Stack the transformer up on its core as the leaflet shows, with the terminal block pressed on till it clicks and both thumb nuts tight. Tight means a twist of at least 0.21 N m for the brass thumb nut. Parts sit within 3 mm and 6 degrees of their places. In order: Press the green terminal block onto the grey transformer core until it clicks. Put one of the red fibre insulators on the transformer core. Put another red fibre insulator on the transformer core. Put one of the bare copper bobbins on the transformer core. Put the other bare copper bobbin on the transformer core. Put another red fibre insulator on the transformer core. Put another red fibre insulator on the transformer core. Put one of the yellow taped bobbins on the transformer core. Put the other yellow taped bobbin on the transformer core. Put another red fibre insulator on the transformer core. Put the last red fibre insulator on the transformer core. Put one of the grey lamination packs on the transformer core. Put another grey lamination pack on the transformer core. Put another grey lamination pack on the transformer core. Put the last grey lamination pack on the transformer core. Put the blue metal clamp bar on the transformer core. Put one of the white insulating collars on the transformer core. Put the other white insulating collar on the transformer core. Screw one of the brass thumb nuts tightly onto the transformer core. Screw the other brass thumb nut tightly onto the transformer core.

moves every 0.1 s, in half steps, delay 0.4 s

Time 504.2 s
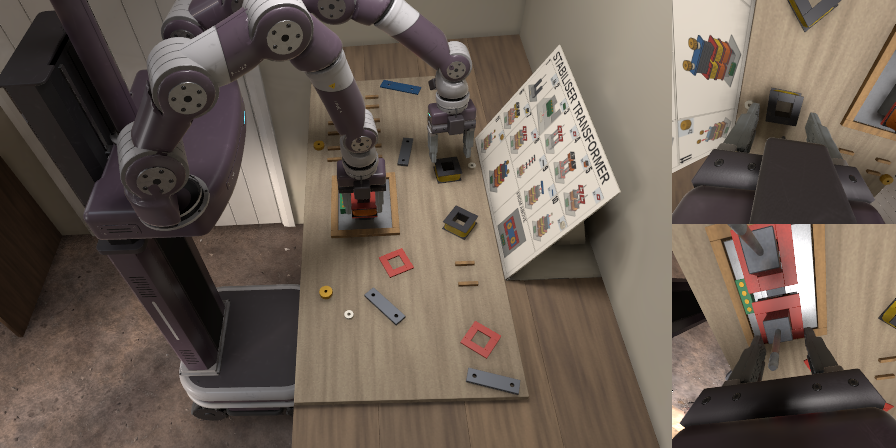C551 R496733446500600505600500499055e470611435 L547733483502599485401501489068e488638500

R501490494
R504478482
R523468473502508499500
R550462473503518498500
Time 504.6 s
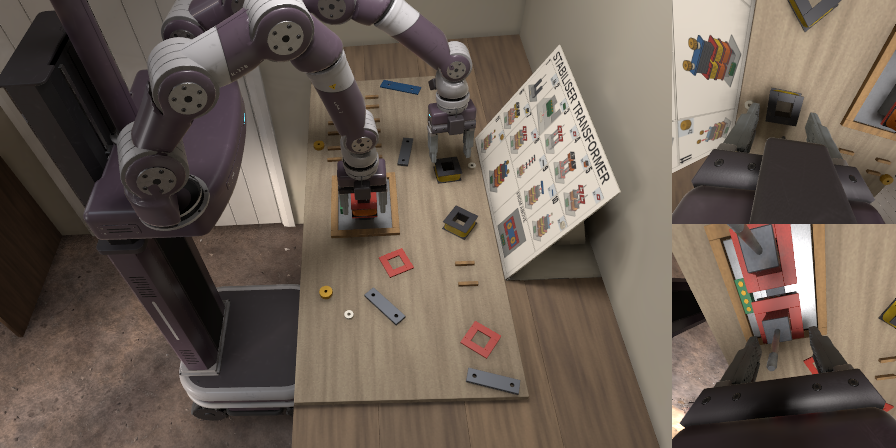C551 R497733446500600505600500499068e470611435 L547733483502599485401501489068e488638500

R572464480505528496500
R582470490506534495500
R584482496508536497500
R586490499508538497500
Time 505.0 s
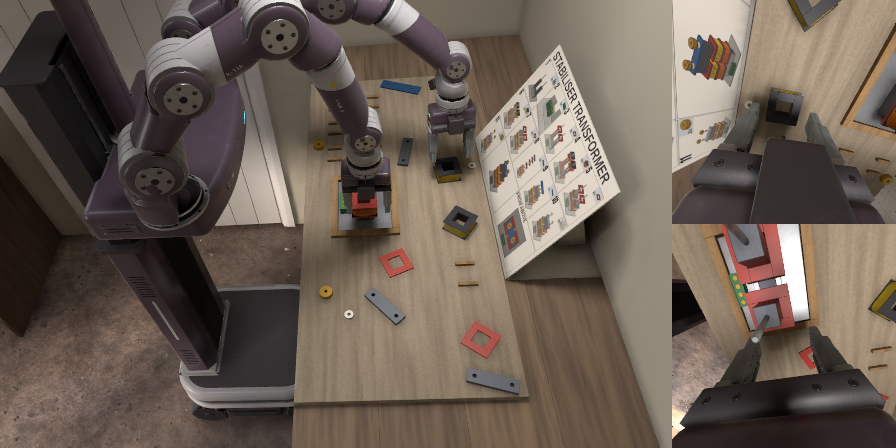C551 R499729443500600505600500497068e469608432 L547733483502599485401501489068e488638500

R588500498508538497500
R588508498509538496500
R582516497509536496500
R578522498509534496500
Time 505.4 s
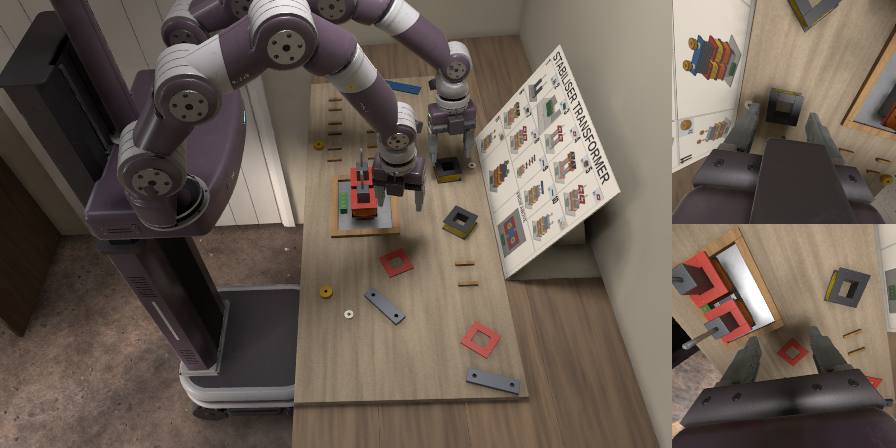C551 R518723440504599510596499471068e472609427 L547733483502599485401501489068e488638500

R566528499506524495500
R547534500502514496500
R527532500
R513524501
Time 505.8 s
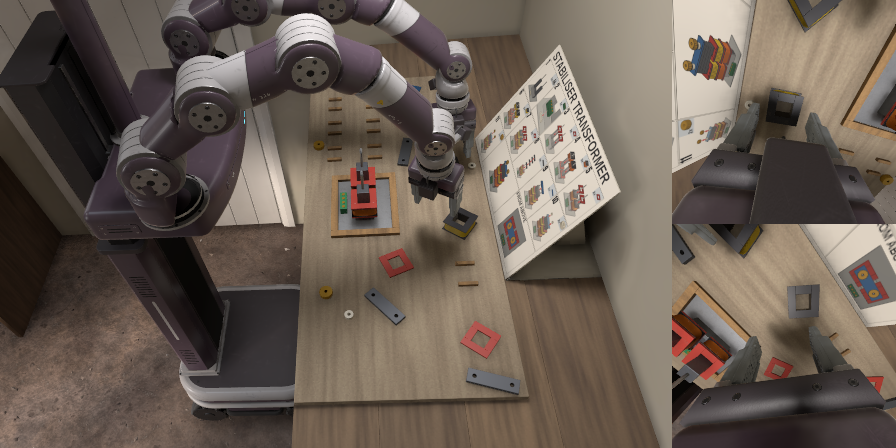C551 R536726439509599514584500446068e480618425 L547733483502599485401501489068e488638500

R503514500
hold
R496500501502500499500
hold
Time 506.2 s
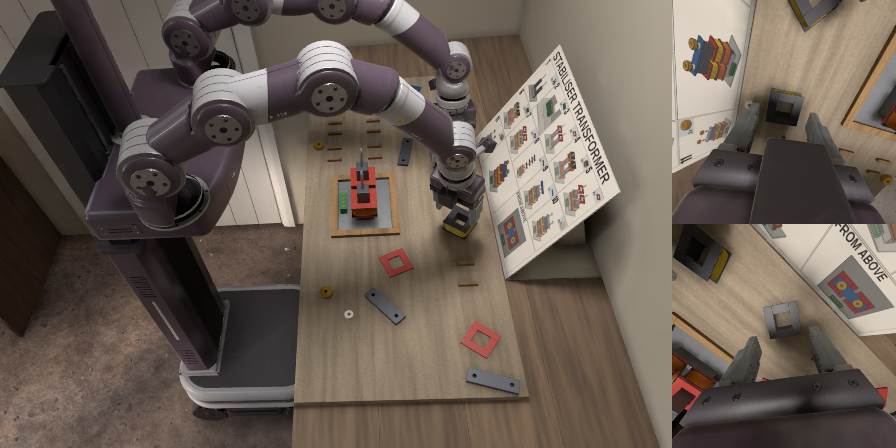C551 R546732439511598515579500439068e485629424 L547733483502599485401501489068e488638500

hold
hold
hold
hold
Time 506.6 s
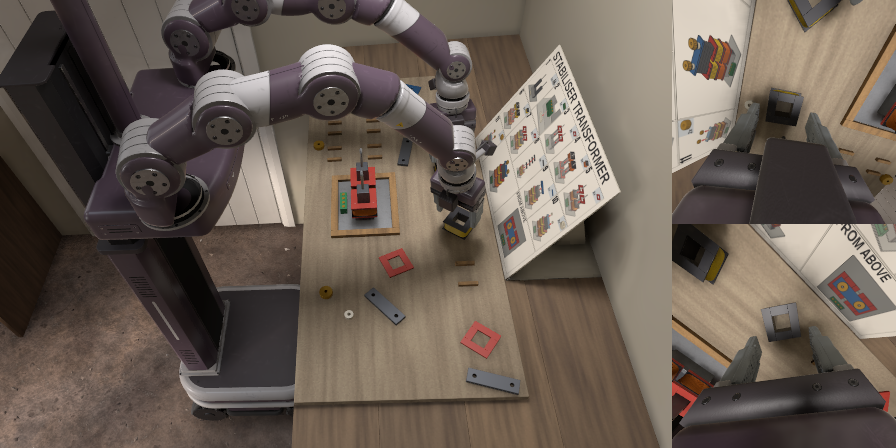C551 R546734439512598516579500439068e486631424 L547733483502599485401501489068e488638500

hold
R497516500
R496536501498498501500
R496544501
R498540501
R498532501
R496522501
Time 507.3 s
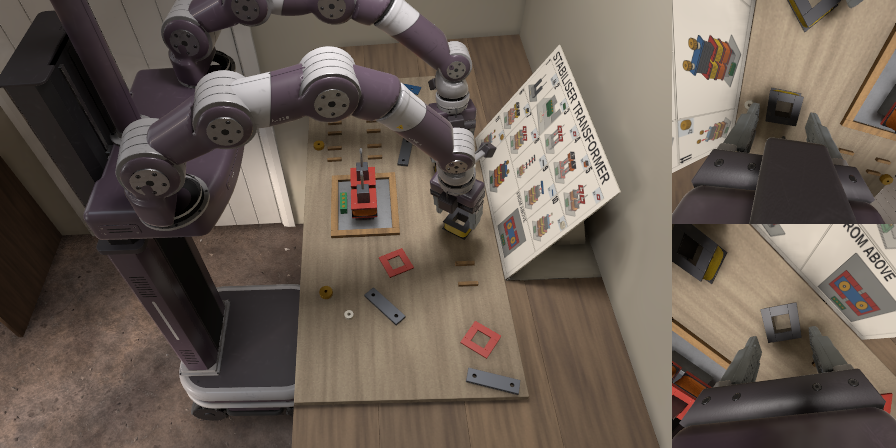C551 R546736439512598516579500439068e486632424 L547733483502599485401501489068e488638500

R497510500
hold
hold
hold
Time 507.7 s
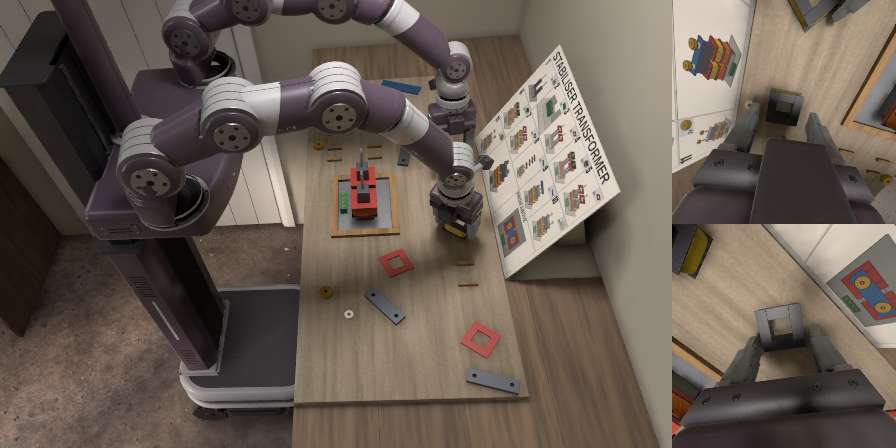C551 R546744439511598515580500439068e488639425 L547733483502599485401501489068e488638500

R497498500500500500460
R497498500500500500460
R497498500502500499460
R497498500500500500490
R496488501500500500490
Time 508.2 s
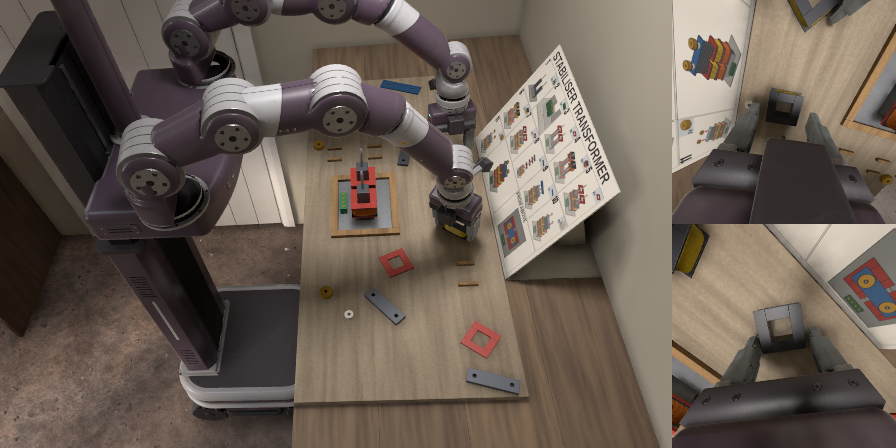C551 R546745439511598515580500439068e488640425 L547733483502599485401501489068e488638500

R491472501500500500490
R481450504500498500500
R460430507500490500500
R441420511500480500500
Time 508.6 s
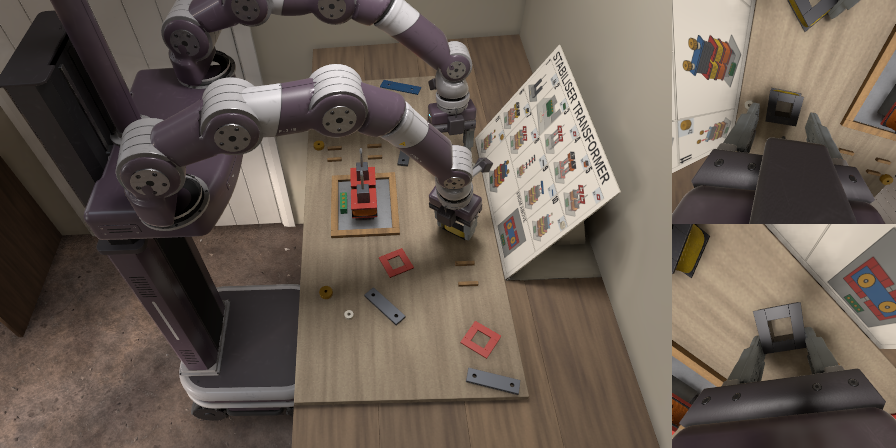C551 R545745439511598515580500439056e488640425 L547733483502599485401501489068e488638500

R426420514498472501500
R417424516500468503500
R415428515500468503500
R415428515500468503500
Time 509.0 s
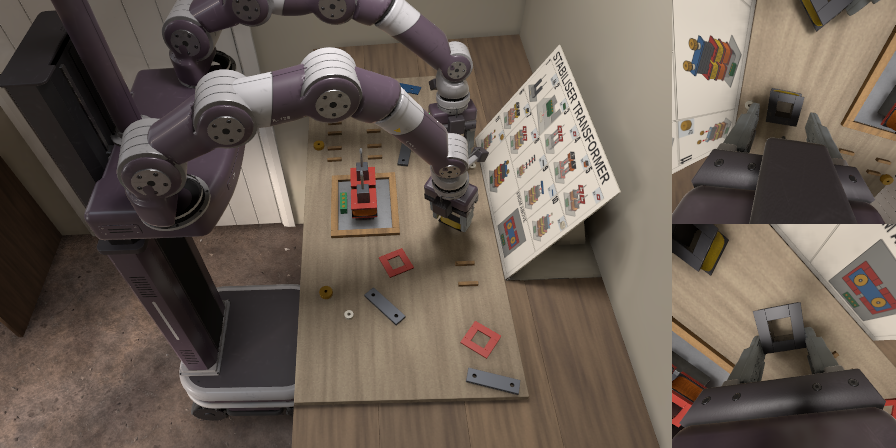C551 R542737440511598516581500442056e485630425 L547733483502599485401500489068e488638500

R415428515501466502500
R415428515501466502500
R413428517501466502500
R417446516501468502500
